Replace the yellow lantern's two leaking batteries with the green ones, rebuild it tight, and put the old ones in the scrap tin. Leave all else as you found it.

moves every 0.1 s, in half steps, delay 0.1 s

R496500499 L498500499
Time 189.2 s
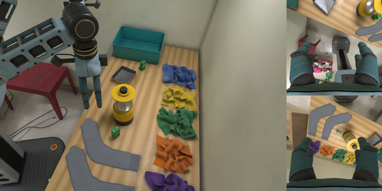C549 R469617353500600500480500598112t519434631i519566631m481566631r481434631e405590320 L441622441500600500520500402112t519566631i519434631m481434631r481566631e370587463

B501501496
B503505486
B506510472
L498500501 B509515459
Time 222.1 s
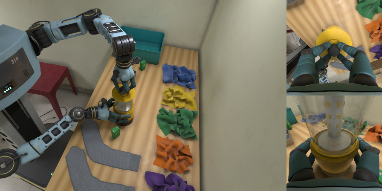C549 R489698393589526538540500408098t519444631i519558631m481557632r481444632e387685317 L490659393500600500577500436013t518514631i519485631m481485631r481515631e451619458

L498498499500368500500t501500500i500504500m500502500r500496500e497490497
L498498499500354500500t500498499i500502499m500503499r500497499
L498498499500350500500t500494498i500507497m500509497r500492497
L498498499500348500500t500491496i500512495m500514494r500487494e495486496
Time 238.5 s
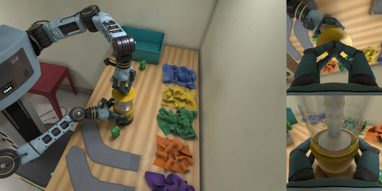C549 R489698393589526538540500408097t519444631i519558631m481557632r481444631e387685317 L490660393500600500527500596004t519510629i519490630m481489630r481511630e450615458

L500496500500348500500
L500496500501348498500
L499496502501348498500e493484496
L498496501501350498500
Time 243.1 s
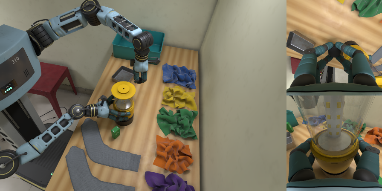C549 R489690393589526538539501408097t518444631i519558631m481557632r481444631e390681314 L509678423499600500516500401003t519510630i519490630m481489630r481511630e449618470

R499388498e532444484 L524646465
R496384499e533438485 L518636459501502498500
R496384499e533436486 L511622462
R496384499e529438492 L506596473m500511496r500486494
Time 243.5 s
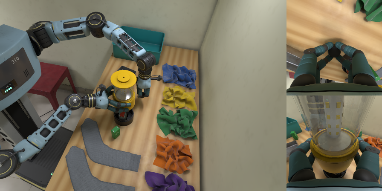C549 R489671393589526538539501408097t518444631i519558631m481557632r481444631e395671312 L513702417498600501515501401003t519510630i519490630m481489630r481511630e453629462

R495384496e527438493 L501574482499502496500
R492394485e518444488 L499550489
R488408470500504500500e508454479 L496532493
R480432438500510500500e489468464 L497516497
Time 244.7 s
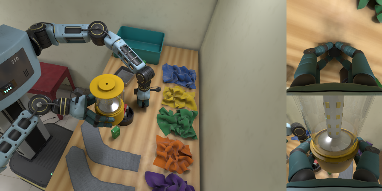C549 R477648349596526514514501401097t518444631i519558631m481557632r481444631e377659287 L514713415500600500514500401003t519510630i519490630m481489630r481511630e454634458

R461500352498528499500e405486448
R462500356499528502500e407482455
R462500362499526502500e412478465
R466500378500522500500e420480473
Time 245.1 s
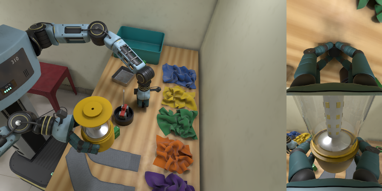C549 R471648324597526499499501400097t518444631i519558631m481557632r481444631e361656279 L514713415500600500514500401003t519510630i519490630m481489630r481511630e454634458

R471500398500520500500e431480478
R479500428500514500500
R485498452498510499500
R491498474
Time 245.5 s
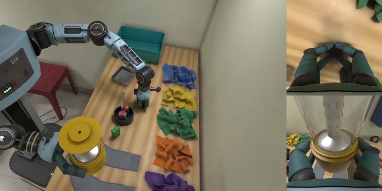C549 R467648310596526491490501400097t518444631i519558631m481557632r481444631e351653276 L514713415500600500514500401003t519510630i519490630m481489630r481511630e454634458

hold
R497498497500502500500
hold
hold
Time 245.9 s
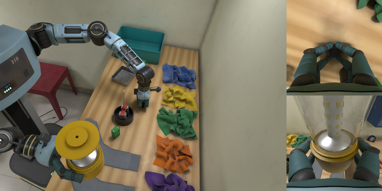C549 R467648308596526489489500401097t518444631i519558631m481557632r481444631e350653276 L514713415500600500514500401003t519510630i519490630m481489630r481511630e454634458

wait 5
Lt500497499i500506498m500506498r500493497
Lt500501500i500501500m500501500r500501500
Lt500502500i500498500m500498500r500502500
Lt500504500i500496500m500496500r500504500
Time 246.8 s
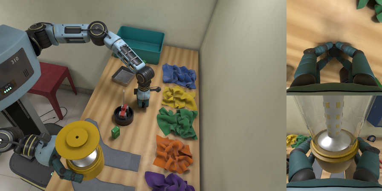C549 R467648308596526489489500401097t518444631i519558631m481557632r481444631e351653276 L514713415500600501514500401006t520511630i519489630m481488631r481513631e454634458

L498498501t500511500i500489500m500488500r500510500
Rt501535500i499453498m499456498r499542498 Lt499523501i500477500m500477500r500522500
Lt499519501r500519500
Lt499511501i500488500m500489500r500511500
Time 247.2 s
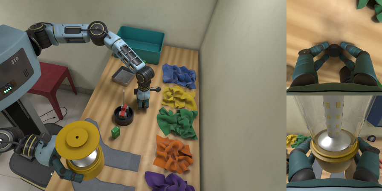C549 R467648308596526489489500401097t519444631i519558631m481557632r481444631e351653276 L514713415500600501514500401043t519530631i519471631m481470631r481530631e454634458

Lt500502500m500497500r500503500
hold
Lm500501500
hold
L497490503
L495478503500502500500
L490462507499512502500
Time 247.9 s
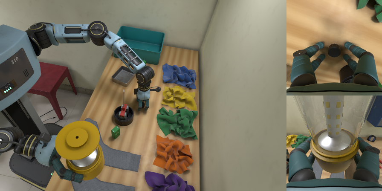C549 R467648308596526489489500401097t519444631i519558631m481557632r481444631e351653276 L514712415500600501514500401049t519532631i519467631m481467631r481533631e454634459

L478446512499532504500
L464440525500558506500
R497496503 L446446537502586509500e485466554
L434456544503608511500e478470564
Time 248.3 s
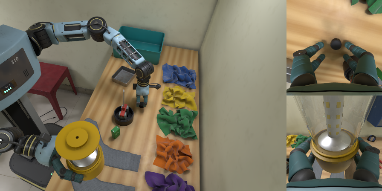C549 R467648308596526489489500401097t519444631i519558631m481557632r481444631e351653276 L510704417498600501493500400049t519532631i519467631m481468631r481533631e453629466

L424462549505622512500e478474564
L420466546507628512500e476482562
L419466537509630511500e477484554
L419466521510632509500e480484540
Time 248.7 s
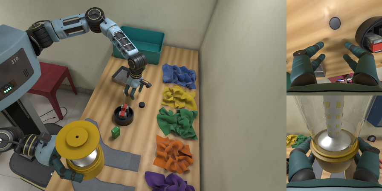C549 R467648309596526489489500401097t519444631i519558631m481557632r481444631e351653276 L498698425495600506431501428049t519532631i519467631m481468631r481533631e448625478

L421466499512632508500e485482525
L422464476513632506500e493480504
L424464453513632504500e497474489
L425462435514632502500
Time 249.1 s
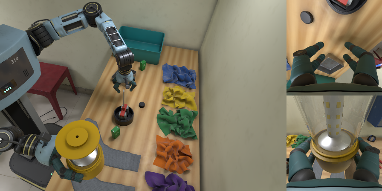C549 R467648309596526489489500401097t519444631i519558631m481557632r481444631e351653276 L485692425501599514400501495049t519532631i519467631m481468631r481533631e446621481

L428462424513632497500
L437468420512632495500
L456478421510630493500e507478460
L478490425508628492500
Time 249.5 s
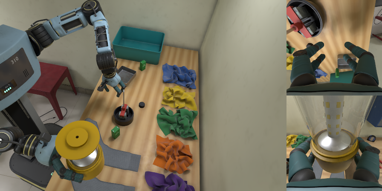C549 R467648308596526489489500401097t519444631i519558631m481557632r481444631e351653276 L475686412515598516425501566049t519532631i519467631m481468631r481533631e447617475

L501502430507624491500
L519512439504614493500
L533518451500598492500
L533518464500576494500e507516498
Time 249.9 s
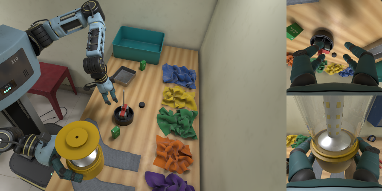C549 R467648308596526489489500401097t519444631i519558631m481557632r481444631e351653276 L475687400527596505485499599049t519532631i519467631m481468631r481533631e448618472

L527514477498554493500e504512501
L516510486499532496500e502504499
L508504494499516498500
hold
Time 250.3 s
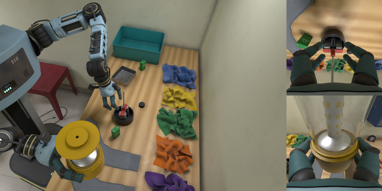C549 R467648308596526489489500401097t519444631i519558631m481557632r481444631e351653276 L480689395530595496516500599049t519532631i519467631m481468631r481533631e449619471

hold
hold
hold
L504504501
L508510500
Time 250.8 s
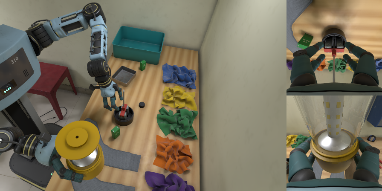C549 R467648308596526489489500401097t519444631i519558631m481557632r481444631e351653276 L480689395530595495518500598049t519532631i519467631m481468631r481533631e449619471

L517522499
L524528496
L522528496
L517522499
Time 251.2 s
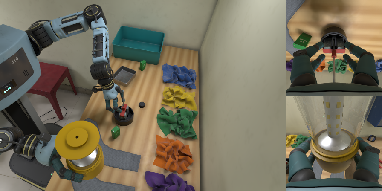C549 R467648308596526489489500401097t519444631i519558631m481557632r481444631e351653276 L484694394530595495518500598049t519532631i519467631m481468631r481533631e450621470

L508514500
hold
L499500502
hold
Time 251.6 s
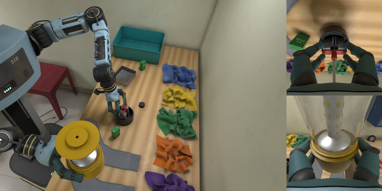C549 R467648308596526489489500401097t519444631i519558631m481557632r481444631e351653276 L485695394530595495517500598049t519532631i519467631m481468631r481533631e451622469

hold
Lm500511500r500489501
Lm500517497r500483497
Lm500517496r500483496
Lm500517495r500483495
Lm500516493r500484493
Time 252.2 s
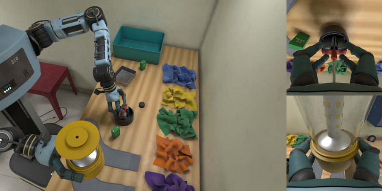C549 R467648308596526489489500401097t519444631i519558631m481557632r481444631e351653276 L485695394530595495518500598049t519532631i519467631m481483629r481517629e451622469

Lm500516493r500484493
Lm500516492r500484492
hold
hold
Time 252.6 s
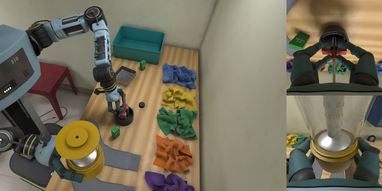C549 R467648308596526489489500401097t519444631i519558631m481557632r481444631e351653276 L485695394530595495517500598049t519532631i519467631m481487627r481513627e451622469

L499494502
L499486502
L499468502
L498450501
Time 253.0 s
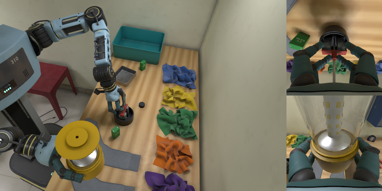C549 R467648308596526489489500401097t519444631i519558631m481557632r481444631e351653276 L485694394530595495518500598049t519532631i519467631m481487627r481513627e450622469

L498422501
L499398502e486462506
L499382502e482456503
L497374503e481454501
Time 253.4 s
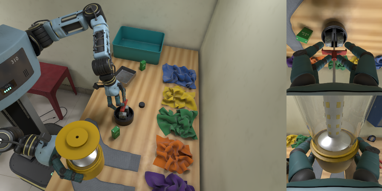C549 R467648308596526489489500401097t519444631i519558631m481557632r481444631e351653276 L485681394530595494518500598049t519532631i519467631m481487627r481513627e448616471

L497372503e482458497
L495374503e483460493
L488388505e485464496
L475412507e485470502
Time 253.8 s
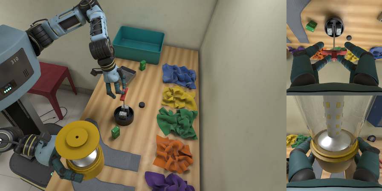C549 R467648308596526489489500401097t519444631i519558631m481557632r481444631e351653276 L485660394530595494518500598049t519532631i519467631m481487627r481513627e445609471

L454464514500498500500e487486515
L434520519e490502528
L427574523e497520534
L428608521e504530530
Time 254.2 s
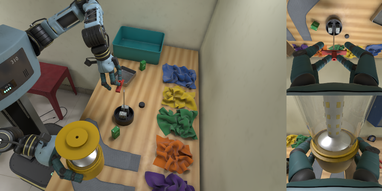C549 R467648308596526489489501401097t519444631i519558631m481557632r481444631e351653276 L478656396531595494517500599049t519532631i519467631m481487627r481513627e443609475

L437632516e511536520
L445644509e517542505
L455650504e523546492
L461652499e527548479
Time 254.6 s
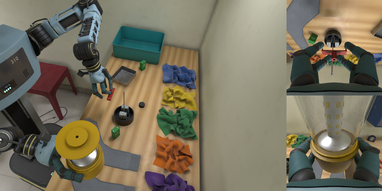C549 R467648308596526489489500401097t519444631i519558631m481557632r481444631e351653276 L468678399531595495517500599049t519532631i519467631m481487627r481513627e445615477

L468642497e527546470
L472628496
L480604496
L486580498
